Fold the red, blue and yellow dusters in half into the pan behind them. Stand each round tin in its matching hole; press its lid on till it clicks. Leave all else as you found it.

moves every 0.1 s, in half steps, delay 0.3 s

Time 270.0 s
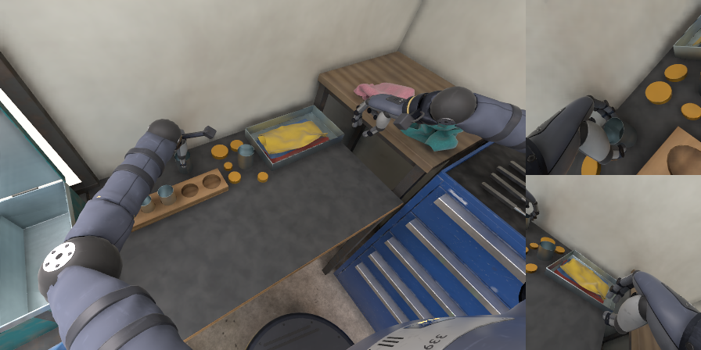C553 R579613378489598518451479584022t515528625i524566626m506565625r490540566l479539560e672578318 L451651377500600500526500404044t515483624i524424626m507425626r490460566l478461560e446594274

Lt501490499i499503499m500505498r500500498l501500498
Lt502482497i499505498m500508497r500500497
Lt501481496i499508498l501499497
Li499509499m499509498r500500497
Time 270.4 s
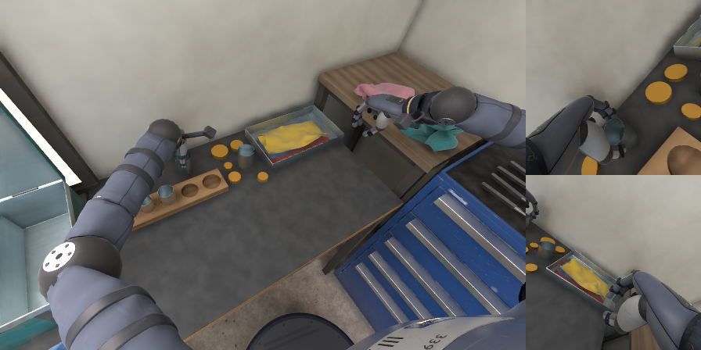C553 R580613378489598518451479584022t515528625i524566626m506565625r490540566l479539560e672578318 L451651377500600500526500404043t515484625i524426626m507426625r490460566l478461559e446594274

Li499509499r500500497l501500497
Lt501483497l500500498
Lr500500497l500500498
Ll500500498
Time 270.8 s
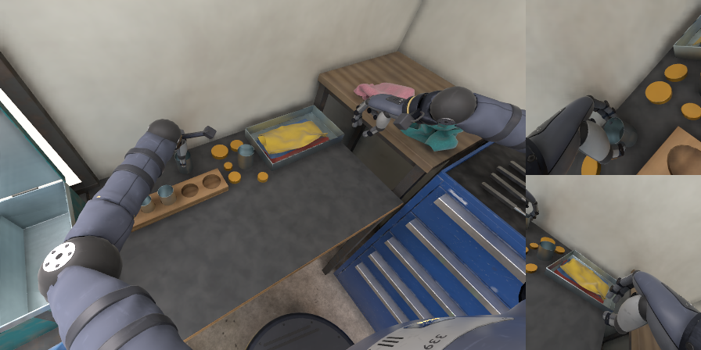C553 R579613378489598518451479584022t515528625i524566626m506565625r490540566l479539560e672578318 L451651377500600500526500404041t515482624i524426626m506427625r490460562l479460556e446594274

hold
Lr500499497l500499498
L501496498e497492501
L501492498
L500482496r500499499l500499499
L502472492
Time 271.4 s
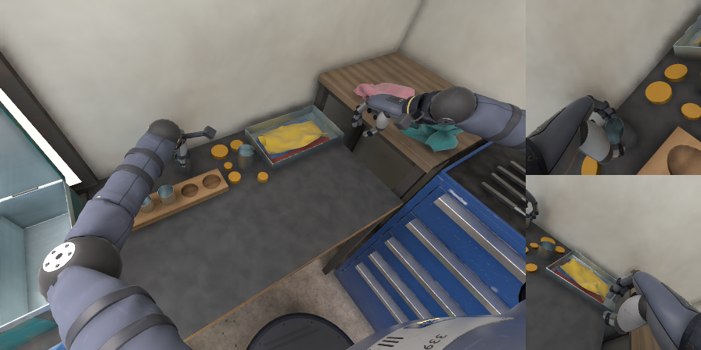C553 R579613378489598518451479584022t515528625i524566626m506565625r490540566l479539560e672578318 L451651377500600500526500404040t515482624i523426626m506427625r490459558l478460553e446593274

L507466483
L513464473t500483496r499498499
L513470464
L514480458
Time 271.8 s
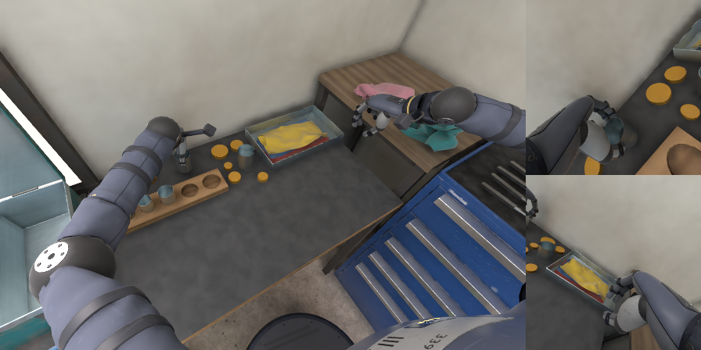C553 R579613378489598518451479584022t515528625i524566626m506565625r490540566l479539560e672577318 L451647375500600500526500404040t515482624i523426626m506427625r490458556l478458552e443591272

L514490453
L515498451
L514502450e478498461
L514502450500500500500e479494463
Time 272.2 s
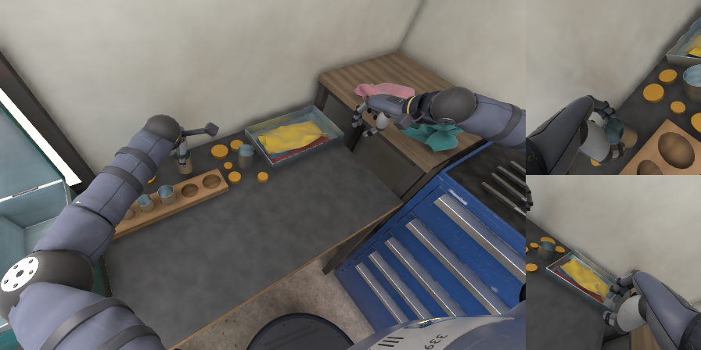C553 R579613378489598518451479584022t515528625i524566626m506565625r490540566l479539560e672577318 L454641367499600500526501404040t514482624i523426626m506427625r489457556l478458551e438590264

L513506455
L512508466
L509510475
L506510485
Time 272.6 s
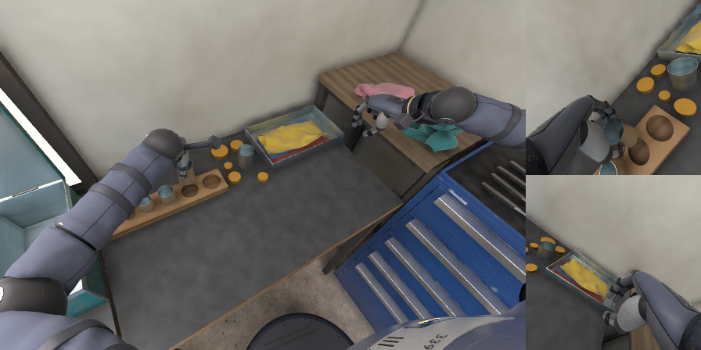C553 R579613378489598518451479584022t515528625i524566626m506565625r490540566l479539560e672578318 L457642356499600501527501404040t514482624i523426626m506427625r489457556l478458551e434590256

L504508493
hold
hold
hold
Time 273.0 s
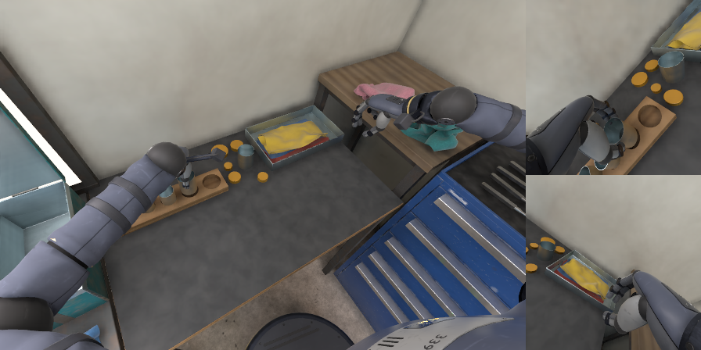C553 R579613378489598518451479584022t515528625i524566626m506565625r490540566l479539560e672578318 L459644352499600501527501404040t514482624i523426626m506427625r489457556l478458551e433590254

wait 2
L498500499503500499500
L498502499
L501504498
L500506500
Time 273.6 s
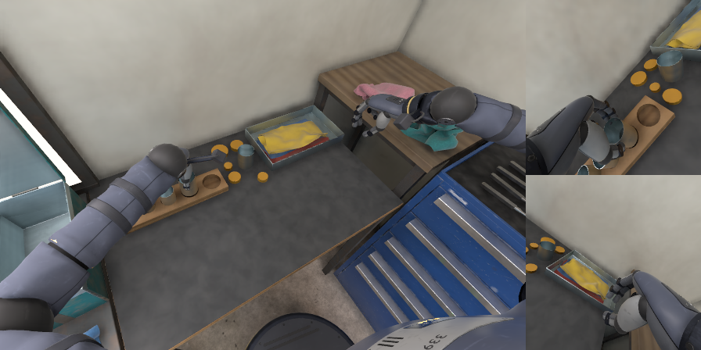C553 R579613378489598518451479584022t515528625i524566626m506565625r490540566l479539560e672578318 L459644352500600501526501404040t514482624i523426626m506427625r489457556l478458551e433591253

L500508500
L500508500
L500508500
L500508500
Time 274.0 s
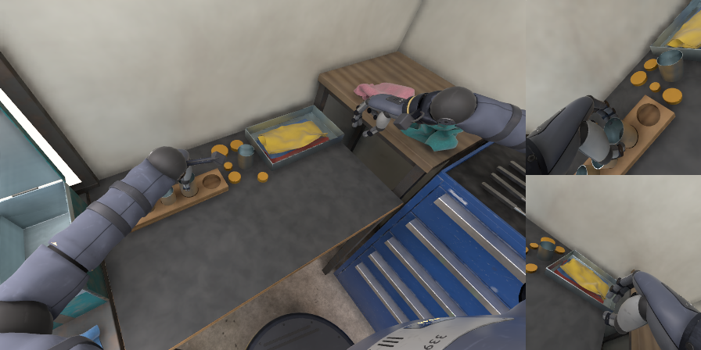C553 R579613378489598518451479584022t515528625i524566626m506565625r490540566l479539560e672578318 L459646351500600501527501404040t514482624i523426626m506427625r489457556l478458551e433591253

L500510500
L501510498
L501510498
L500508500
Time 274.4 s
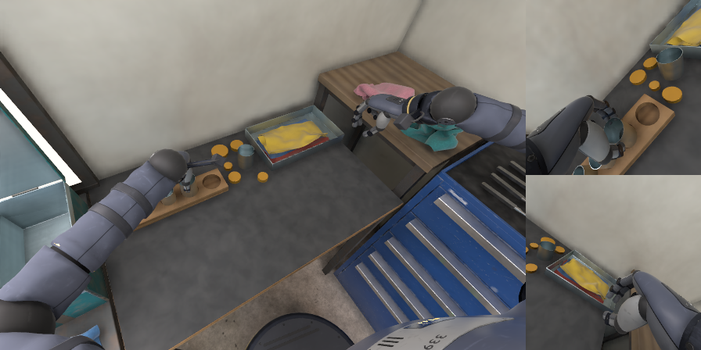C553 R579613378489598518451479584022t515528625i524566626m506565625r490540566l479539560e672578318 L459648352500600502526502404040t514482624i523426626m506427625r489457556l478458551e433592253

L500508500
L500506500
hold
hold
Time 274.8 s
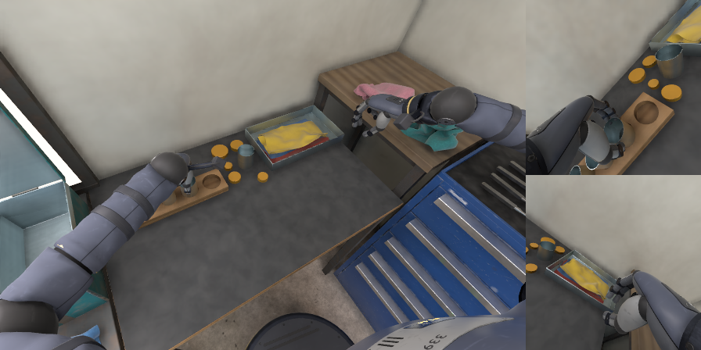C553 R579613378489598518451479584022t515528625i524566626m506565625r490540566l479539560e672578318 L459650351500600501527501404040t514482624i523426626m506427625r489457556l478458551e433593253

hold
L500502500t501491499i500505499m500505499
Lt500500501i500500501m500501500
Lt500501500i500498500m500498500
Lt500502500i500497500m500497500
Lt500503500i500496500m500496500
Lt500508500i500492500m500491500r500501502l500500502
Lt501506500i500492500r501504503l500501504
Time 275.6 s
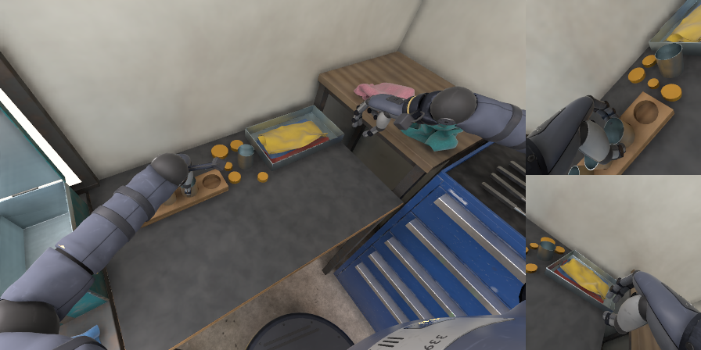C553 R580613378489598518451479584022t515528625i524566626m506565625r490540566l479539560e672578318 L459650352500600501527501404044t514484624i524425626m506425626r489457556l478458551e433593253

Lr500501505
Lr500501503l501502505
Lr500499505l501500503
hold
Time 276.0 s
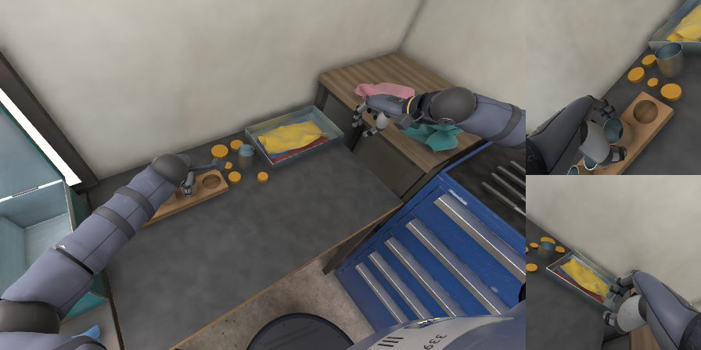C553 R579613378489598518451479584022t515528625i524566626m506565625r490540566l479539560e672578318 L459650351500600501527501404059t514490624i524417626m506417626r490459558l478459554e433593253

Ll500500502
L500494500r500500502
L501488498m501500500
L501478498l501501501
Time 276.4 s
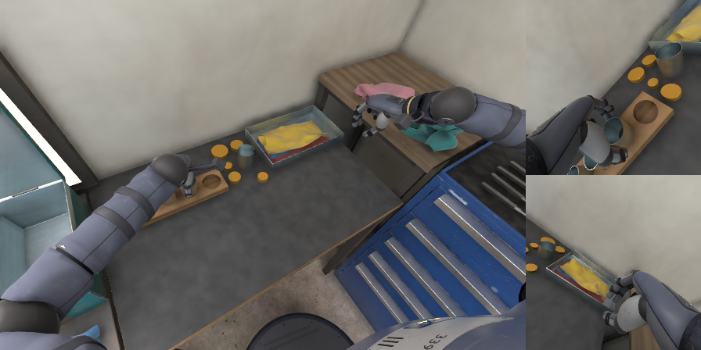C553 R579613378489598518451479584022t515528625i524566626m506565625r490540566l479539560e672578318 L459650352500600501527501404060t515491624i524415626m506416626r490459564l478460558e433593253

L500468500r500501501
L500472500
L500486500
hold
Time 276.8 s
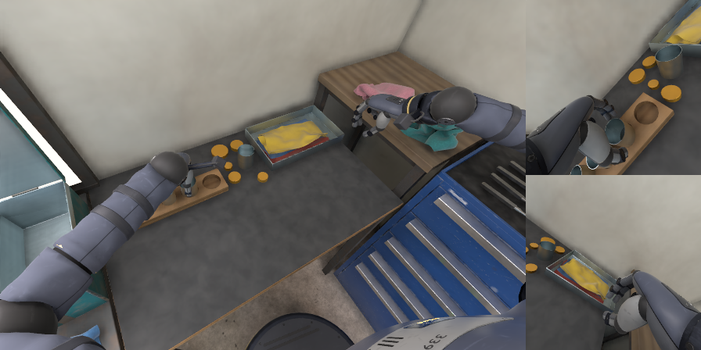C553 R579613378489598518451479584022t515528625i524566626m506565625r490540566l479539560e672578318 L459647351500600502526502404060t515491624i524415626m507416626r490459565l478461560e433592253

hold
hold
L490492506500502500500t500502501i500498500m500497500
L475484512500504500500
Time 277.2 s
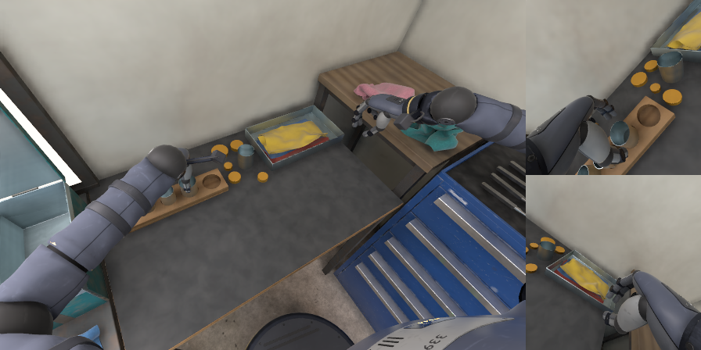C553 R579613378489598518451479584022t515528625i524566626m506565625r490540566l479539560e672578318 L459644351500600502527502404060t515491624i524415626m507416626r490460566l479461560e433591253

L459484521500506500500t500502500
L447488526497510501500e500482512
L444492526497512501500
L445496525500510500500
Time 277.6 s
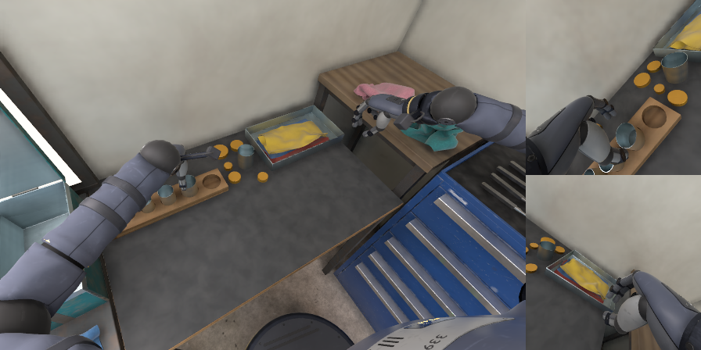C553 R580613378489598518451479584022t515528625i524566626m506565625r490540566l479539560e672578318 L454642354500600501524501403064t515493625i524414626m507413626r490460566l479461560e433590253

L446502520500510500500
L443506517500510500500
L444512515500510500500
L447518514502508501500
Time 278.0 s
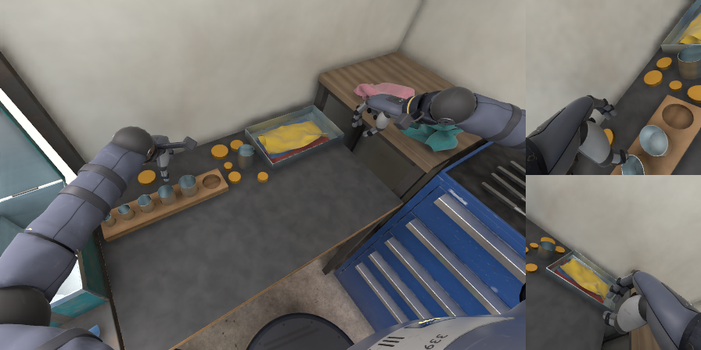C553 R579613378489598518451479584022t515528625i524566626m506565625r490540566l479539560e672577318 L442641359500600500516500401065t515493624i524414626m507413626r490460566l479461560e433587256

L450522511502508501500
L457524508500508500500
L465528506500506500500
L474536506502504501500
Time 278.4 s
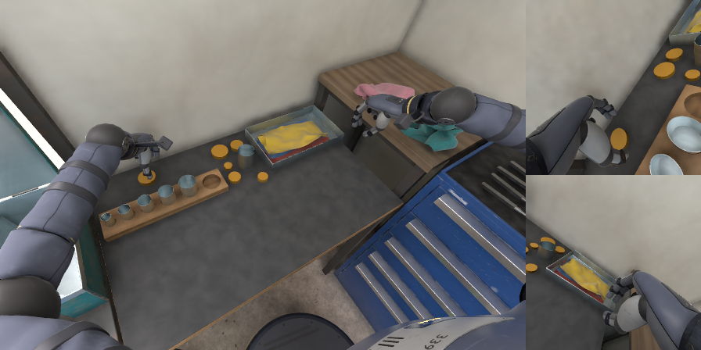C553 R579613378489598518451479584022t515528625i524566626m506565625r490540566l479539560e672577318 L430644362500600500509500400065t515493624i524414626m507413626r490460566l479461560e435589259

L484546505
L489550503500502500500
L495548502
L497540501
